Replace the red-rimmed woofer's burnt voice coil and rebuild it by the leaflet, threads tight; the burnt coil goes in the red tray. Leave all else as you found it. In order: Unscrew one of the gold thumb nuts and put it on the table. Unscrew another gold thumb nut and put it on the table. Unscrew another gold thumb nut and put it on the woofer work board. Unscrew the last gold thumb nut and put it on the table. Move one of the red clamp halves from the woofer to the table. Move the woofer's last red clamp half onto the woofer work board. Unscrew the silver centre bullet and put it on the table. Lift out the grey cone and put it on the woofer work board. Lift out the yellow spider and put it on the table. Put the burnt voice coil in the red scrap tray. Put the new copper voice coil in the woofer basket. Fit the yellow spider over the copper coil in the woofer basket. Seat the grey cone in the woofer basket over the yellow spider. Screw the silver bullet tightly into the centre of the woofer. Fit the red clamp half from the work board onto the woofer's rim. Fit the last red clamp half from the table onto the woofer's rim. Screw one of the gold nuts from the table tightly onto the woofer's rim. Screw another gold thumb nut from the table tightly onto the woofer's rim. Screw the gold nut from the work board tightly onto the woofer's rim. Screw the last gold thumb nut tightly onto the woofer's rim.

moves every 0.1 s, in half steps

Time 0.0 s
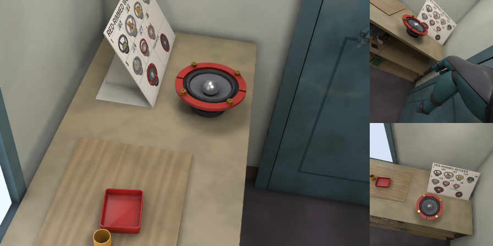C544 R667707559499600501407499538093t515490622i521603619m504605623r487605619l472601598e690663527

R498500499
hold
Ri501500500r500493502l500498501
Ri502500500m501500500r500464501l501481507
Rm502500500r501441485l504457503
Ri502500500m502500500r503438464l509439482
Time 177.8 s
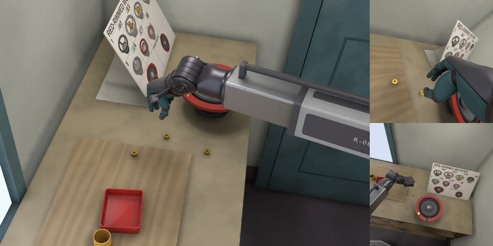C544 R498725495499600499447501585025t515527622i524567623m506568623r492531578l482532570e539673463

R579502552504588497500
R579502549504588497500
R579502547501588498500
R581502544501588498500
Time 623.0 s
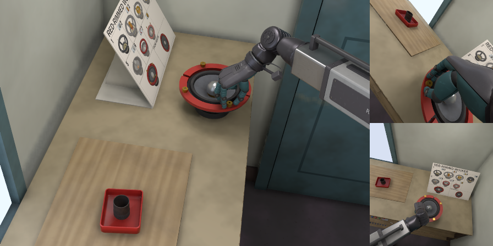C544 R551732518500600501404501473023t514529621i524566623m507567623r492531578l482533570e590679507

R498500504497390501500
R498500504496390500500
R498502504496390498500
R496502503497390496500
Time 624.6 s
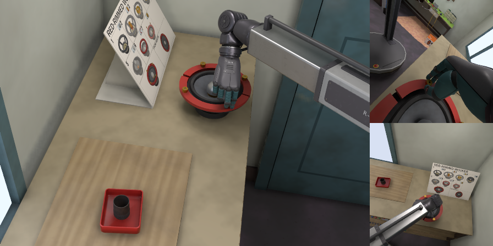C544 R551733518500600499491499400011t515534621i523561622m506560622r492531577l482532569e564680526

Rt502520491i498489497m499489495l502499496
R500500500502528501500t502512495i499493498m500493497r500499496l502499496
R501500498503574499500t502511496i499492498m500494498r500499496l502500496
R501500498500602500500t502512496m500494498r500499496l501499496
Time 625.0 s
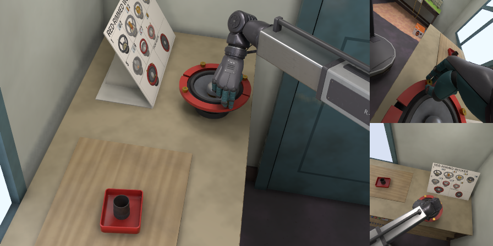C544 R551733518501600500457501410010t514535621i523560622m506559622r492530573l484531564e571680525

R501500498500610500500t503516494i499492498m500493497r500499496l501499496
R501498498502610501500t503518493i499491497m500491496r500499496l500499496
R501498498502612501500t504520492r500499496
R499498497502612501500m499491496r500499496l500500498
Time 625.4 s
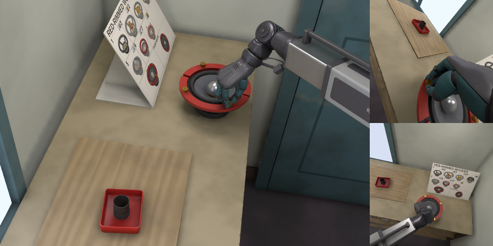C544 R551733518501600499404501471009t513535621i524559622m507559622r492528569l483530559e588680512

R499498497502612501500t505519492i498492498r500499496l500501498
R499498497504612500500
R497500496504610500500
R497500496504608500500t506518492i498490497r500501498
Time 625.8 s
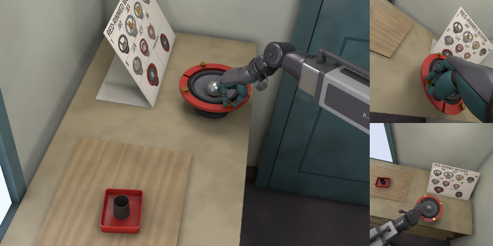C544 R552733518501600499414501551008t513536621i524560622m506559622r492528566l483531557e593679490

R496498498504606500500
R496498498504604500500t505517493r500501498
R496498500503604499500
R496498500503606499500
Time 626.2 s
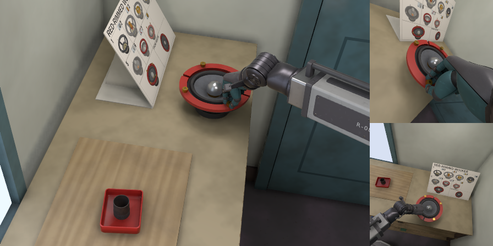C544 R551733517500600498475502597008t514536621i524559622m506559622r492529565l483531557e582679476

R496498503503610499500
R496500503504610497500
R496500503504612497500
R496500503502612496500
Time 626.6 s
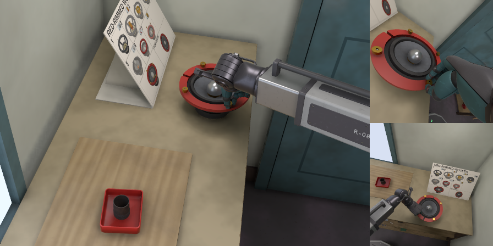C544 R551733517499600500555501584008t514536621i524559622m506558622r492529565l483531557e562680476

R496500503501610498500
R496500503501610498500
R498500504499612497500
R498500504499594497500t503511496i498494498m500495498
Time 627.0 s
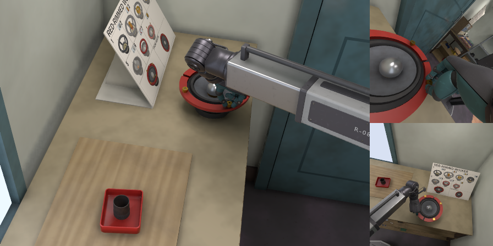C544 R551733518500600501598500517008t514536621i524559622m506558622r492529565l483531557e545680491

R498500504499550497500t501502500i500499500m500499500r500500499
R499500502t500499500i500501500m500501500r500500501
R499500502498502499500r499500500
Rt501500500i500501500m500501500r500500499
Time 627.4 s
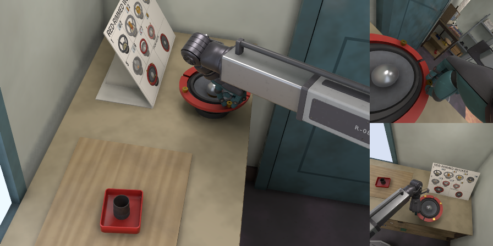C544 R551733518500600500600500504011t513534621i524561623m506560622r492529565l483531557e542681497

Rt501499500i500501500m500501500r500500499
Rt501497499i501506500m500504499
Rt500496499i500504499
Rt500498500i500502500m500504500
Rt500498501r500500503l500500503
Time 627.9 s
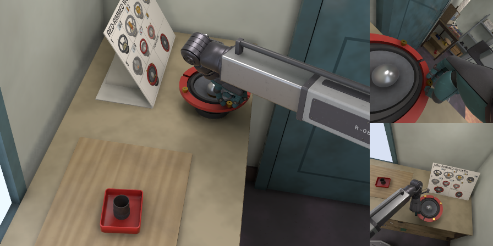C544 R551733518501600500600499504018t514531620i525565622m506564622r492529565l483531557e542681497

R500500500500484500500i499500501r499501505l500499506
R500498500499440502500t501498501i499501500m501501501r499501505l499501509
R500498500499404502500i499502500m501501501l500500505
R501498498500392500500r500501503l500501503
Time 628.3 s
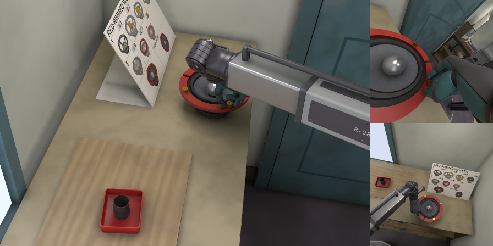C544 R551733518500600499590501543021t514529622i524565623m506566623r492530571l482531564e547680488

R501498498500390500500m500501500r500501503l500501502
R501498498500388500500r500501503
R500498500502388501500r500501503l500501502
R502498501502390501500r500501503l500501502
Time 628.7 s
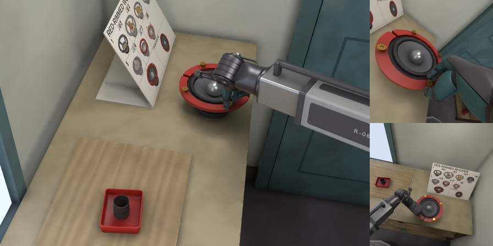C544 R551733517501600499539501592023t515528622i524566623m506567623r492531574l482532566e565679475

R502498501499390502500r500501503l500501505
R502498501499390502500l500500504
R500498500499392502500
R500498500498398504500
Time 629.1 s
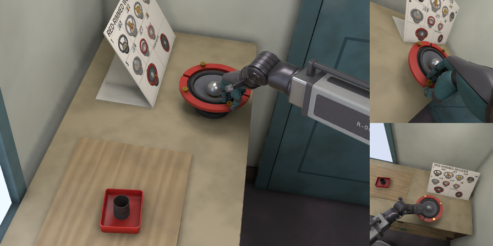C544 R551732517502600499450502587023t515528622i524566623m506567623r492532578l482532570e585678477

R501498503498400504500
R500500504498396504500
R498502504498390504500
R498502504496388503500
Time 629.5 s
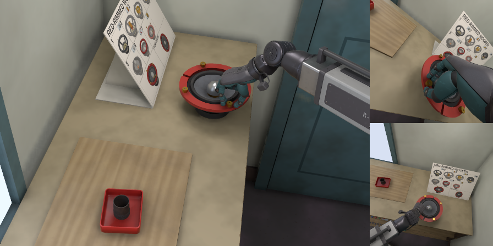C544 R551732518502600501404501527023t515528622i524566623m506567623r492532578l482532570e593679493

R498500504496388503500
R498500504496388503500
R498502504496388500500
R496502503496388500500
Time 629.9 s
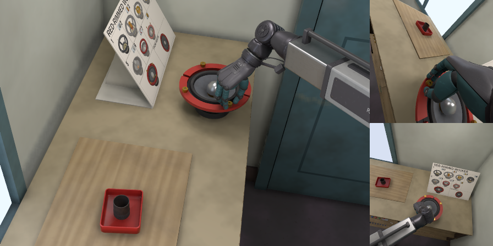C544 R551733518500600501416501446023t515528622i524566623m506567623r492532578l482532570e586679514

R496500503496390498500
R496500503496390498500
R496500503496396498500
R497500501496436498500
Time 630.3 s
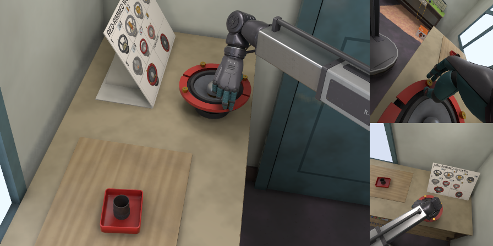C544 R551733518499600501481501402023t515528622i524566623m506567623r492532578l482532570e567680525

hold
hold
hold
Rt500502500i500499500m500498500
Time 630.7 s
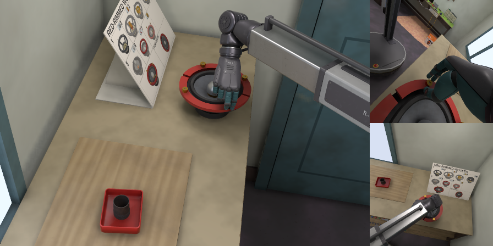C544 R551733518500600500491500400023t515528622i524566623m506567623r492532578l482532570e565680526

Rt500505500i500496500m500495500
hold
Rt500505500i500495500m500495500
Rt500501500i500499500m500499500
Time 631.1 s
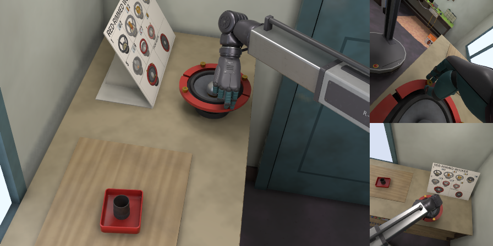C544 R551733518500600500491500400013t515533622i524562623m506561623r492532578l482532570e564680526

Rt501506498i500497499m500497499r500499499l501500500
Rt502514494i499493498m500494497r500499496l501499497
Rt503521491i498489497m499490495l502499496
R500500500500506500500r500499496
